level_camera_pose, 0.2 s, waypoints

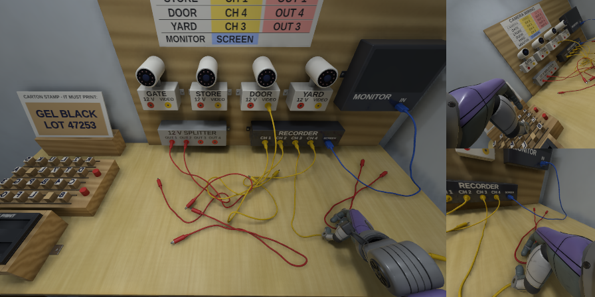R 295 517 241, -32 89 32, 71 0 71, 12, tips 17 28 106, 17 66 108, 6 43 75, -10 40 66. L -460 292 203, 14 93 35, -35 38 -86, 17, tips 15 -24 124, 16 -69 125, 6 -43 74, -10 -40 66. Base. Head 0 43. Camera 514, 0 68 74, 100 0 0
R574629310468589532571500571012t500500500i500500500m500500500r500500500 L385573301514593535465538414017t500500500i500500500m500500500r500500500 B500500500 E500500

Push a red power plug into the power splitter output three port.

R574630310468589532571500571008t500504500i500496500 Lm499500500
